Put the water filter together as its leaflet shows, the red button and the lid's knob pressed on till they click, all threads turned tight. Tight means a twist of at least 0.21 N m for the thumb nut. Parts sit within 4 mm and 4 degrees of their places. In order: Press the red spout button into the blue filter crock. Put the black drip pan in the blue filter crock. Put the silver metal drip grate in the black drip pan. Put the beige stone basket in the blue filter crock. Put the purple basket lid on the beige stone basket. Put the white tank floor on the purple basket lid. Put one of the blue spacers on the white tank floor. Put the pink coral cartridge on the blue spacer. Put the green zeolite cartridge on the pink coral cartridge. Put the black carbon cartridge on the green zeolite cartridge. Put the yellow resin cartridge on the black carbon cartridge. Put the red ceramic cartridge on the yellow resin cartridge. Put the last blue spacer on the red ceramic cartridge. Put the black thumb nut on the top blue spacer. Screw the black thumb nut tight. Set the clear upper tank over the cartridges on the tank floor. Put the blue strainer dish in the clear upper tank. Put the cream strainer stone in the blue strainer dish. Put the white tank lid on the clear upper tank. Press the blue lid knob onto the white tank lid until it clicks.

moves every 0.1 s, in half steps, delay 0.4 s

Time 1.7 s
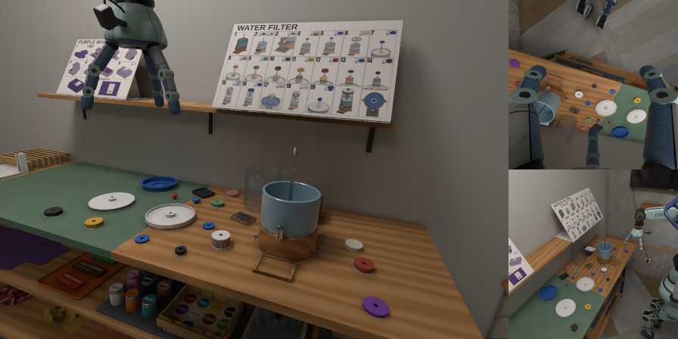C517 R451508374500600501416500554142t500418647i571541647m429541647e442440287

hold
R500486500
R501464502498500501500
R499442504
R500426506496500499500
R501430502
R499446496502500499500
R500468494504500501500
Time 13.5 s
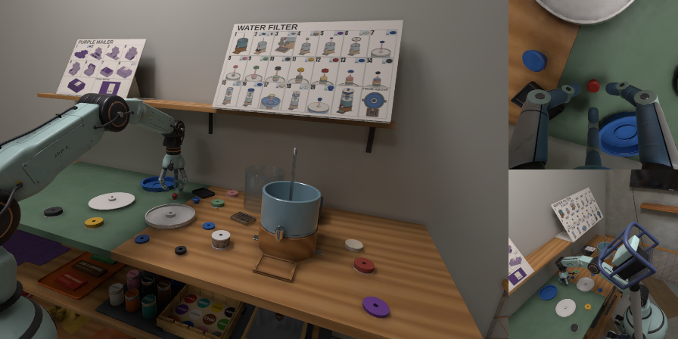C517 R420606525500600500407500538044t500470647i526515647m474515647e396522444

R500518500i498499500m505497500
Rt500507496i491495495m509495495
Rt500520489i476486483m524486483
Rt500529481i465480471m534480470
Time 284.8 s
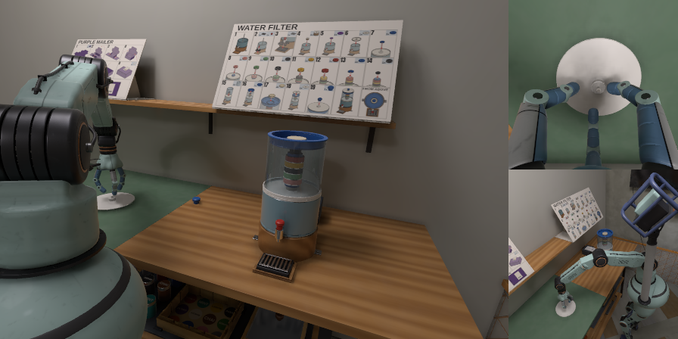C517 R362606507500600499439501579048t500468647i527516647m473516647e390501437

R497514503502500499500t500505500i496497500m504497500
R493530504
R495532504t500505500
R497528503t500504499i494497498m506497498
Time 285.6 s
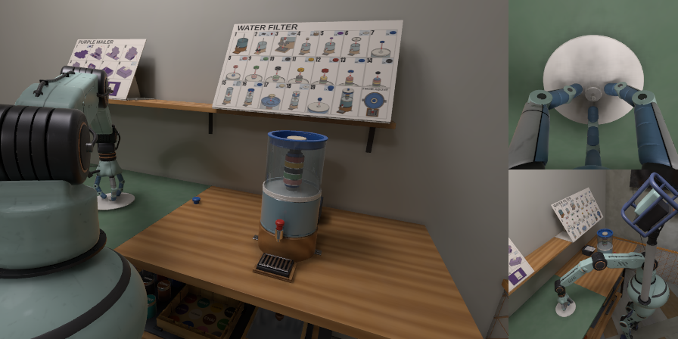C517 R361612508500600500439500579037t500474646i523513646m477513646e389507438

Ri502501501m498501501
hold
Rt500506500i496498501m504498501
Rt500512500i490494500m510494500
Rt500507500i494497500m506497500
Rt500506497i491495496m509495496
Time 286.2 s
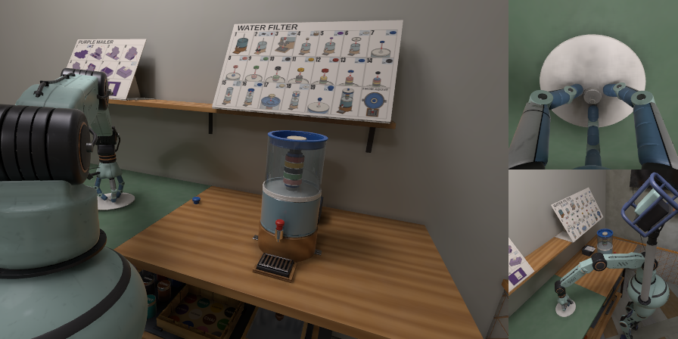C517 R361613508500600500439500579036t500474646i522513646m478513646e389507438

Rt500513492i483490489m518490489
Rt500521487i474484480m527484480
Ri475485482m525485482
Rt500520489
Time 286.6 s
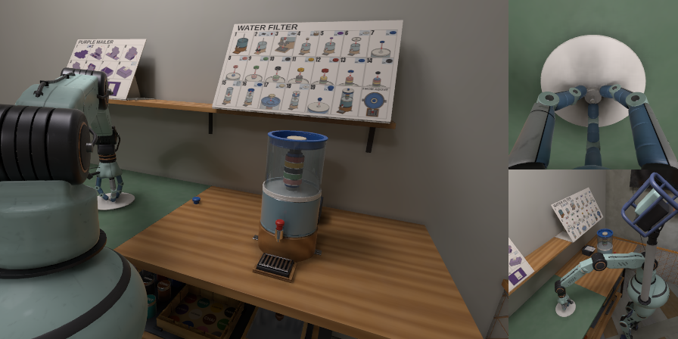C517 R361612508500600500439500579024t500480647i517510647m483510647e389507438

Ri476486483
hold
hold
R508474497
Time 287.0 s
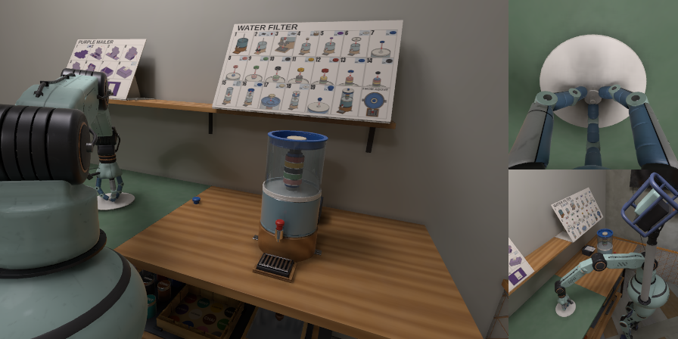C517 R361613508500600500439500579021t500481645i516509645m484509645e389507438

R521448493
R543432483499502498500
R565428474497502499500
R576430470497500499500
R580436469497500497500
R584436467
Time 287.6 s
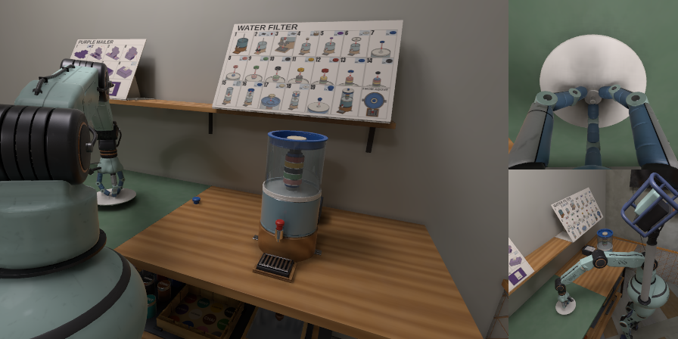C517 R366604506501600500439500579021t500481645i516509645m484509645e392496436

R584436467497500499500
R584438467
R584438467497500497500
R584438467
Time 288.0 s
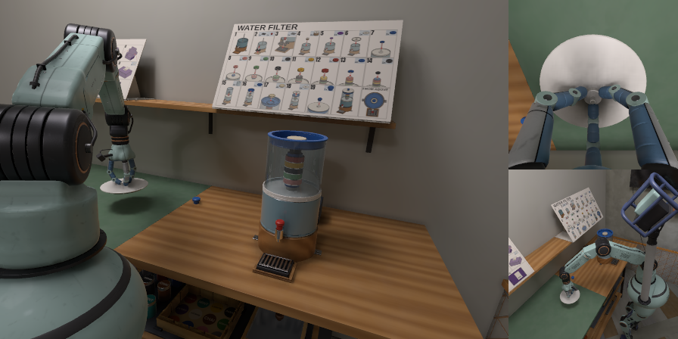C517 R383589499502600499439501579021t500481645i516509645m484509645e402478431

R584438467497498499500
R584440467
R582440468497498499500m524484483
R582440468
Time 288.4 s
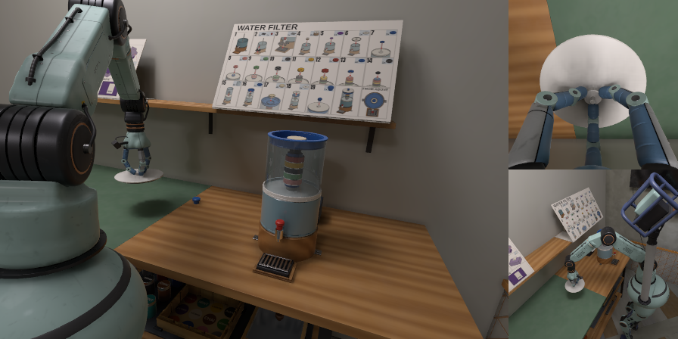C517 R402576492502600499439503579021t500481645i516509645m484509645e412464422

R582438468500498500500
R584436467500498500500
R584438467
R585438469499498498500
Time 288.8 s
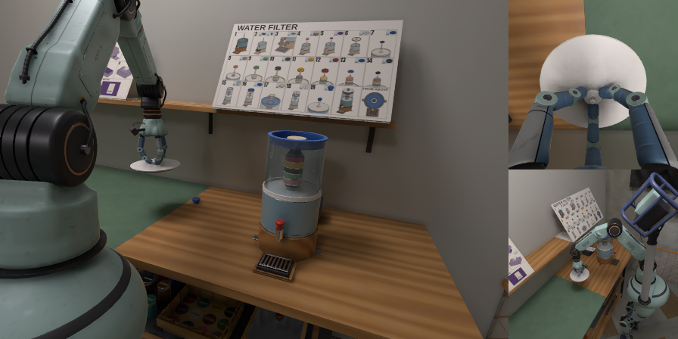C517 R420562484503600498438503578021t500481645i516509645m484509645e421453413

R583440470
R582442468499498498500
R584440467
R586442469
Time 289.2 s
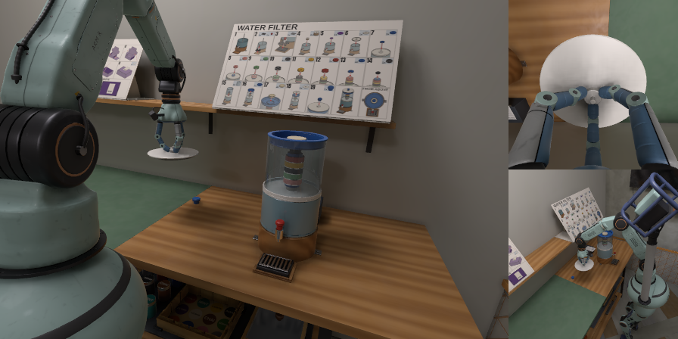C517 R439549477502600499437503578021t500481645i516509645m484509645e428446402

R586444469497500497500
R589446470
R591448469499500496500
R590454467
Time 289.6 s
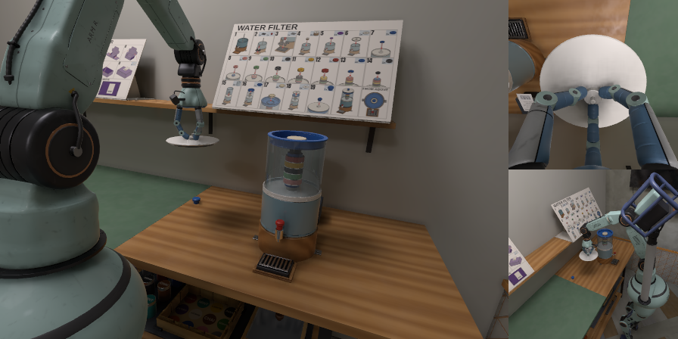C517 R457536470503600499436503577021t500481645i516509645m484509645e433441393

R592458467
R595466468
R598472467
R598478467500498500500
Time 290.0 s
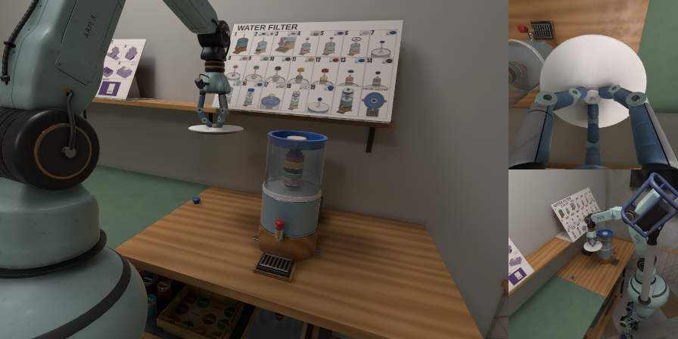C517 R477524462505600498436505577021t500481645i516509645m484509645e438440388

R602482465501498502500
R600490466501498502500
R600496466501496502500
R600502466503496503500
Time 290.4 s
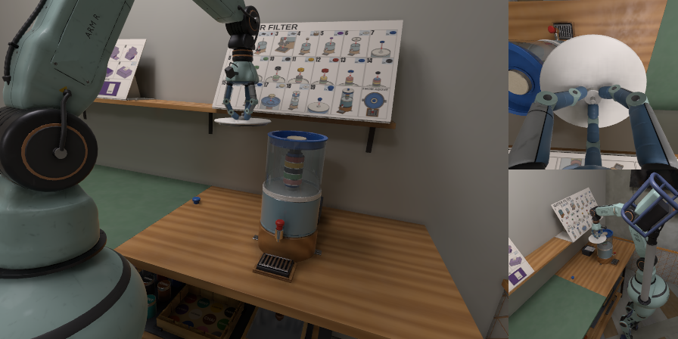C517 R499518455504600498436504576021t500481645i516509645m484509645e445441388

R595510470503496503500m523483483
R574518475
R549522483501498502500
R523514492
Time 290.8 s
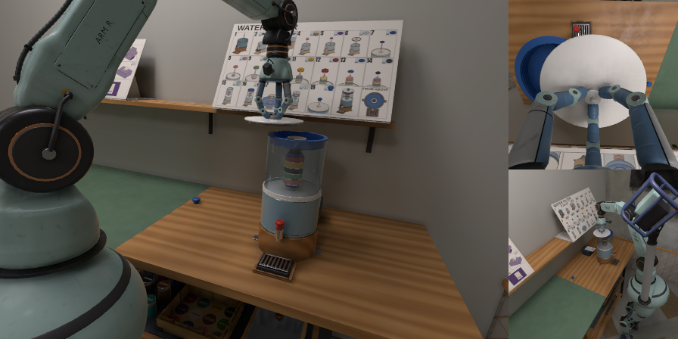C517 R521517447501600499434501575021t500481645i516509645m484509645e457447389

R506506498
Ri477485484m524484483
hold
hold
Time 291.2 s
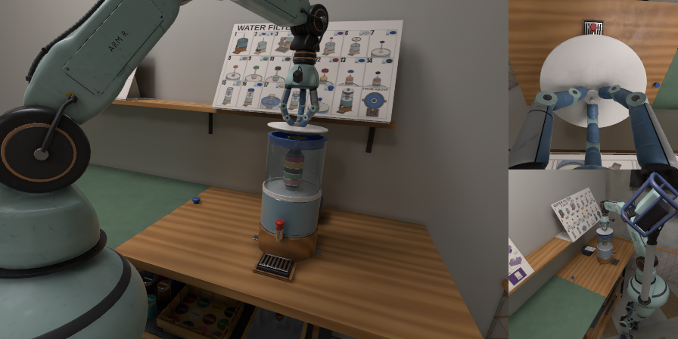C517 R533521443499600500432499574021t500481645i515509645m484508645e465452390

R500510500499500496500
R497520499
R496520499499500498500
R498514501
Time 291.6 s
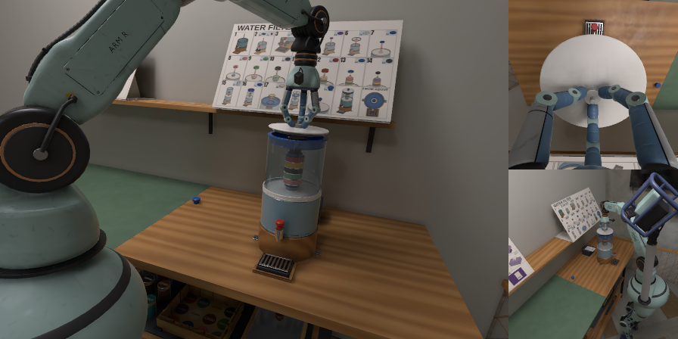C517 R533521443500600500432500574021t500481645i515508645m484508645e465452390

R500508500
hold
hold
R500502500t500511495i488492493m513491493
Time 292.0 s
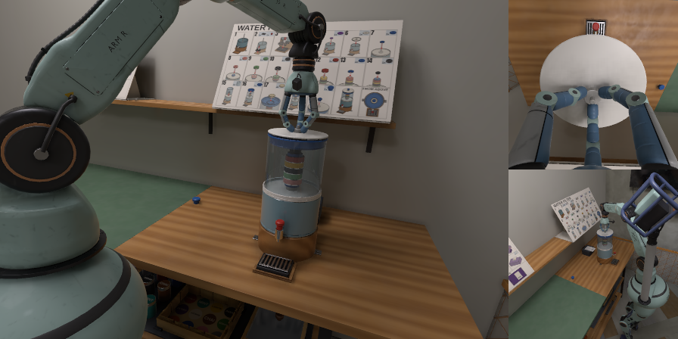C517 R533525443502600499432502574021t500481645i516508645m484508645e464451390

Rt500501500i499500500m501500500
Rt500498500i502501500m498501500
Rt500496500i503502500m497502500
Rt500489500i510506500m490506500
Rt500484501i515509501m485509501
Rt500484500i516510501m484509501
Rt500488500i513508501m487508501
Rt500499500i510506501m491506501
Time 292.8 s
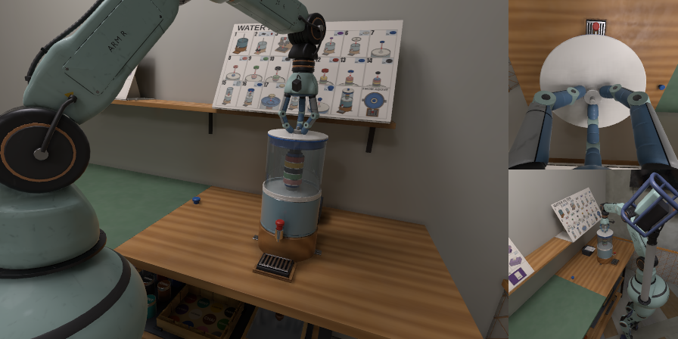C517 R533525443502600500432501574027t500477646i518510645m482510645e464451390

Rt500504501m494504501
Ri504502501
Rt500503500i502501501m498502501
Ri500500501m499501501
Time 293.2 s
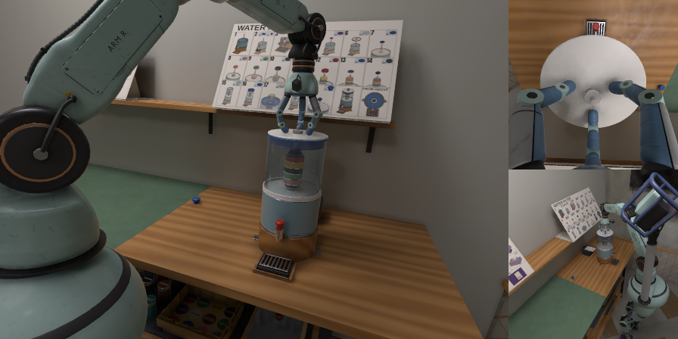C517 R533525443502600500432501574062t500459646i533519646m467519646e464451390

Ri499500501m500500501
Ri498499501m501500501
Rm502499501
Ri497498501m503499501
Ri496498500m504499500
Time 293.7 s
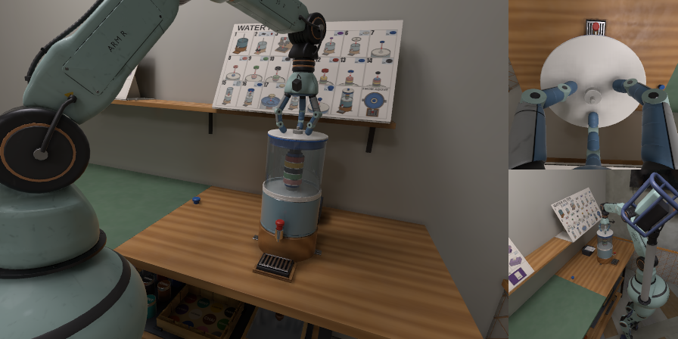C517 R533524443501600500432501574061t500465646i535520647m465520647e464451390

Ri495498500m504498500
Ri495498500m505498500
Ri495498500
Ri496498500m504498500
R502492499i496498500
R502468499m503499500
R490452508i500500499m500500499
R468454519502502499500i502501499
R443470532504502499500i502501500m498501500
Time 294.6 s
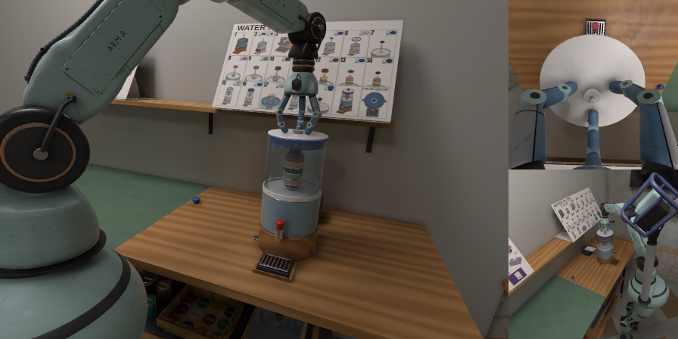C517 R533524443501600500432501574054t500465646i530517647m470518647e464451390

R422490543506502500500i502501500
R413510549506500500500
R411524549506496500500
R410536547509490501500
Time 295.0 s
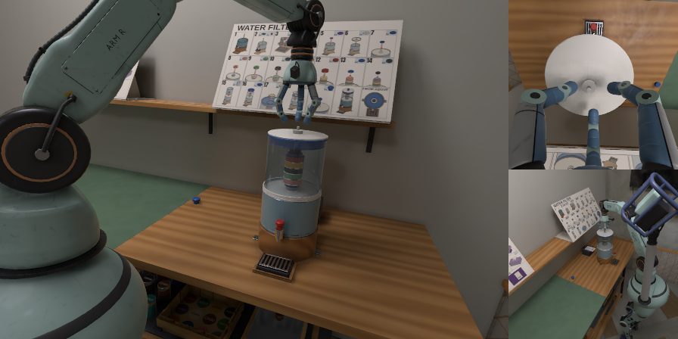C517 R528515446502600501433501574052t500465646i529517646m471517646e459448389

R415544543511486501500
R419556540511482501500
R424564536510478499500
R427570533511476496500
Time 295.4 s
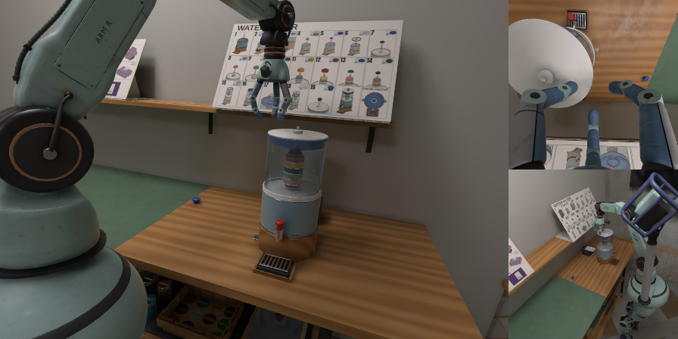C517 R509518457502600506432498573054t500465646i530518646m470518647e449444389

R431574532513478494500
R435578533512480492500
R438582534509480490500
R440582535509482489500
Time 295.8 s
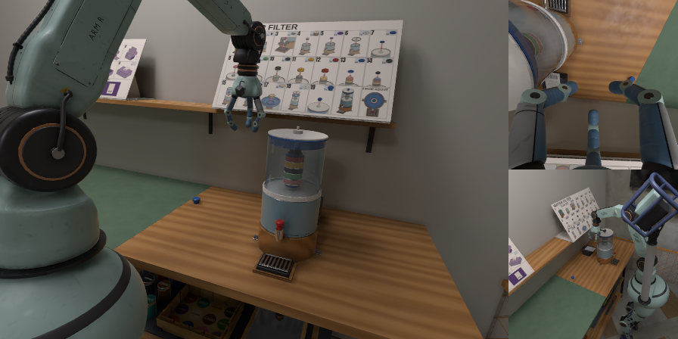C517 R492531466502599513422493562054t500465646i530518646m470518647e443442389

R445582538508484487500
R446582540506486487500
R447582543502486489500
R449582549501486491500
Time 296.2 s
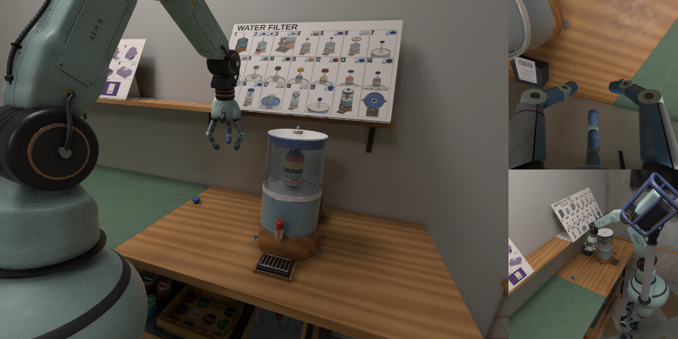C517 R478549474506597521413495548054t500465646i530518646m470518647e440444395

R453578554497486492500
R455578560494486494500
R456574563493486498500
R459572567490486501500
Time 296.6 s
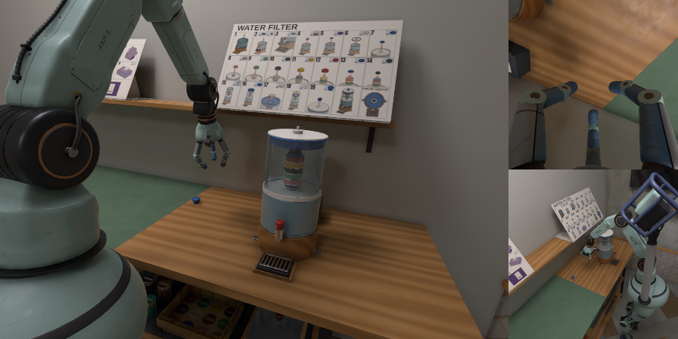C517 R466567483513596525408502538054t500465646i530518646m470518647e438451407

R462568570486486503500
R464570574485484505500
R466572573485484507500
R473566558487488506500
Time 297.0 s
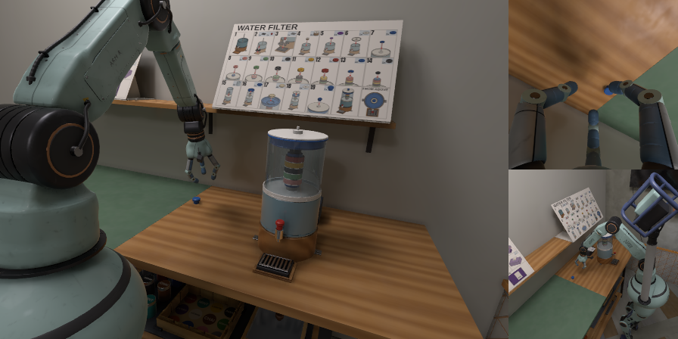C517 R456584497513597521404507528054t500465646i530518646m470518647e435466423

R484558539491492505500
R493538522497496503500
R498516507
R500502500
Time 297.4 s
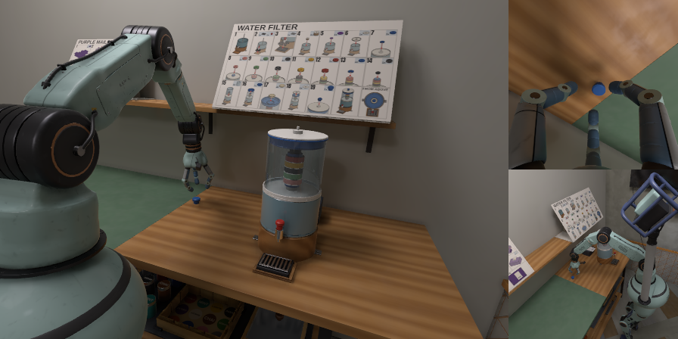C517 R448600512507599510401506516054t500465646i530518646m470518647e433489437

hold
R500500500500500500500
hold
hold
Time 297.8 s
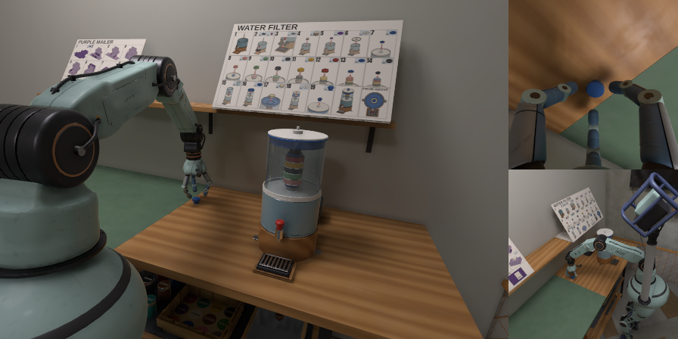C517 R446606516505600507401504513054t500465646i530518646m470518647e433496440

R499516503t500511500i490494500m510494500
R497530503
R497534503t500512500i490494500m511493500
R497526503t500506500i495497500m505497499
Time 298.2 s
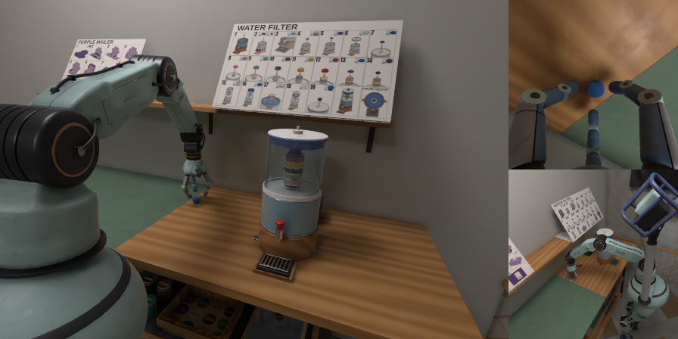C517 R446607516505600507401504513054t500465646i530518646m470518647e433496440

R498516501t500509496i488493495m512493494
Rt500521489i474485484m527485483
Rt500531480i462478469m538478469
Rt500532480i462478467m538478468
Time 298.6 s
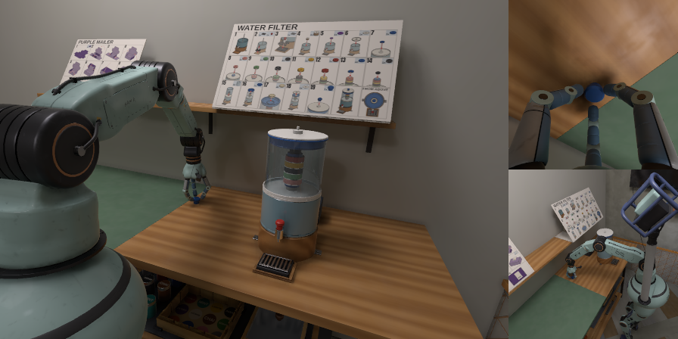C517 R445612516505600507401504513031t500477647i521512647m480512647e433501441

Ri462478468
hold
hold
R504476494
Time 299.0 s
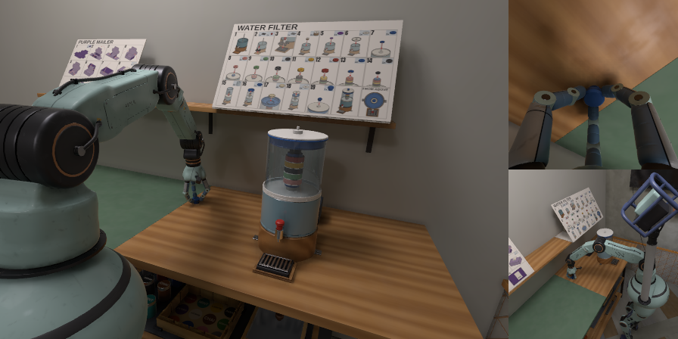C517 R445613517505600507401504513026t500479645i519511646m482511645e433501441

R510448486504500499500
R521430470508502497500
R531424454509502497500
R538422445511502496500
R546424442511502496500
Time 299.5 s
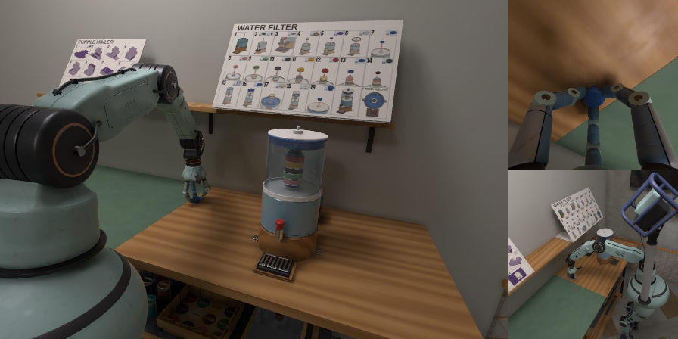C517 R446610516505600508401504513026t500480645i519511645m482511645e434495440

R546428444509502497500
R548426443509504497500
R549426445506504498500
R550426449504504499500
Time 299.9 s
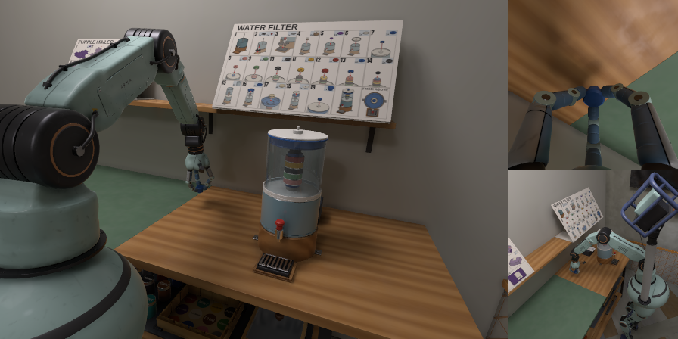C517 R453593506508598516401506515026t500480645i519511645m482511645e437474429

R553426452
R554426454498504501500
R555424456496504501500
R554424459496504501500
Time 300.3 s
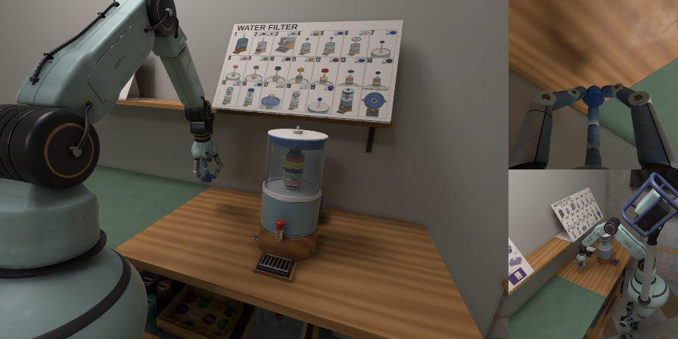C517 R464577493511597523402507518026t500480645i519511645m482511645e440458414

R556422460497506503500
R555424462495506504500
R555422462492504503500
R557422462492504503500
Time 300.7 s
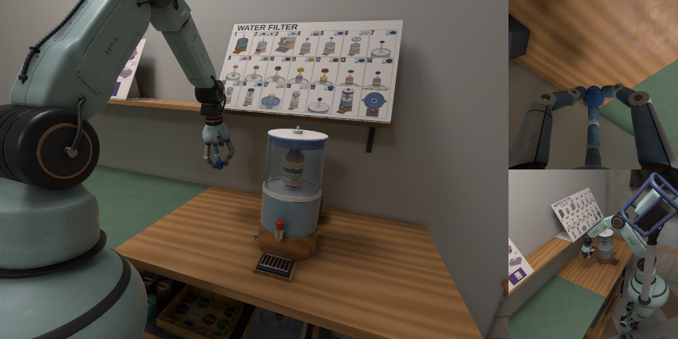C517 R476560483511597522402506521026t500480645i519511645m482511645e442449402

R556424460495504504500
R558426459495504504500
R560430459495504504500
R566432457495504504500
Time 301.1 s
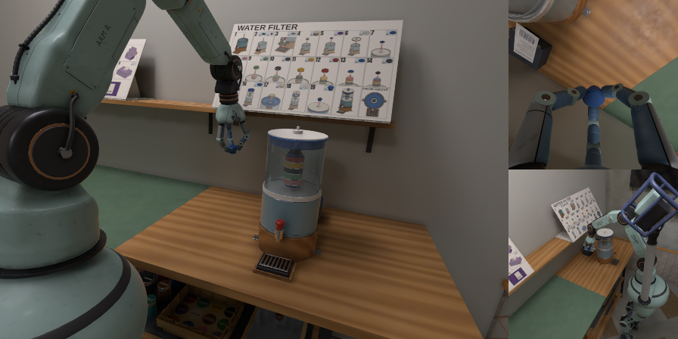C517 R488543474509598519403505524026t500480645i519511645m482511645e444444394

R567438456494504502500
R571444453494504500500
R574452452494502500500
R578458448492502501500
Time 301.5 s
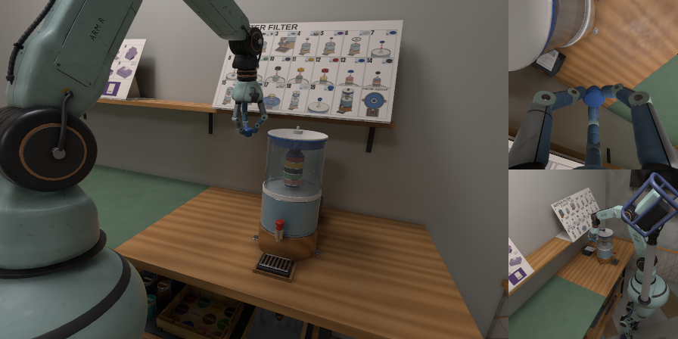C517 R501527465507599515404502527026t500480645i519511645m482511645e447442388

R580466450492502501500
R578476450493502498500
R559496463
R538510474496500499500i462478468m537478470
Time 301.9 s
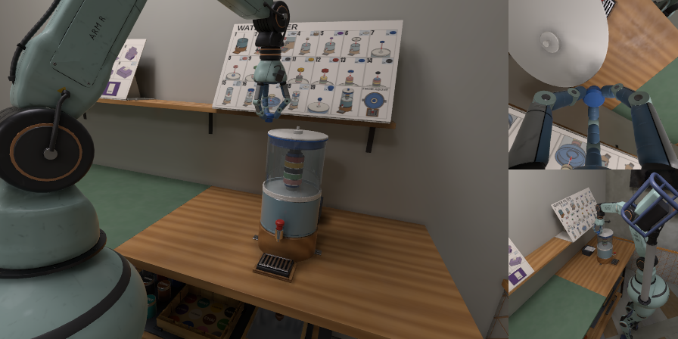C517 R517515454506599511404503529026t500480645i519511645m482511645e453444386

R519508487
hold
R500500500
hold
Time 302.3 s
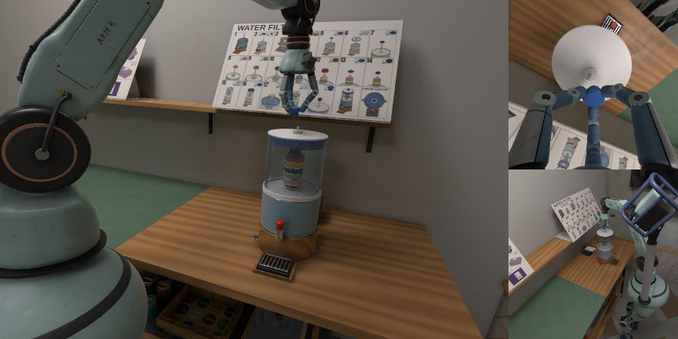C517 R532511444506600507405504530026t500480645i519511645m482511645e460447386

hold
R500516500499500503500
R500530500497500505500
R501526502497500503500
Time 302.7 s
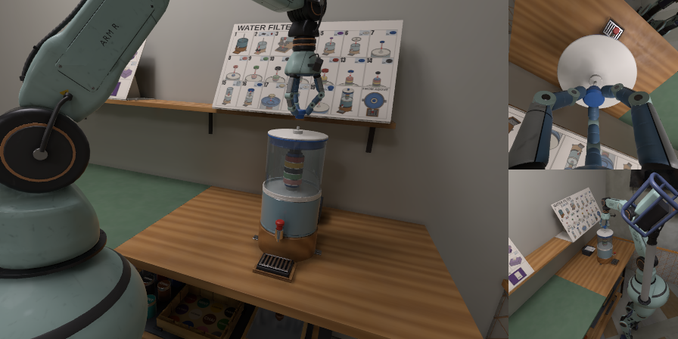C517 R533512443506600506405504530026t500480645i519511645m482511645e461447387

R500518500
R500514500
R500510500
R500506500
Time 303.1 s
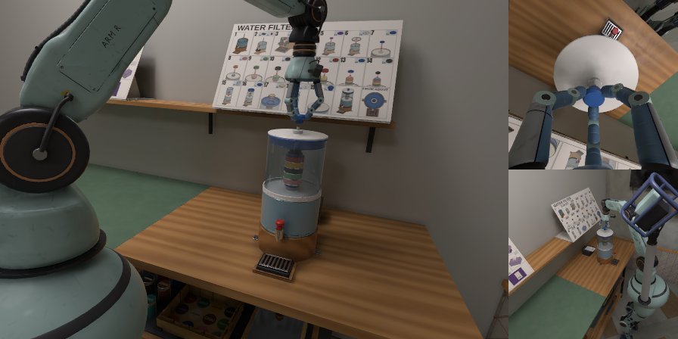C517 R533516443504600504405503530026t500480645i519511645m482511645e462449388

hold
hold
R500506500
R500514500i461478467
